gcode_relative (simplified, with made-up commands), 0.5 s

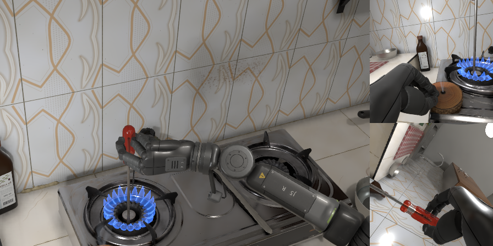R 785 54 273, 98 20 -4, -21 98 0, 17, tips 15 31 124, 24 63 125, 6 63 126, -10 43 56, -22 41 51. L 690 167 31, 49 -42 -76, -87 -32 -38, 0, tips 14 -42 123, 22 -51 126, 4 -50 125, -13 -51 122, -28 -53 109. Base. Camera 45 472 1016, 63 -47 -63, -53 -84 9

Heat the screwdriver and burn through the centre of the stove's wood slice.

T1 G91 G1 X0.0 Y0.0 Z0.0 A0.0 B0.0 C0.0 S2.4
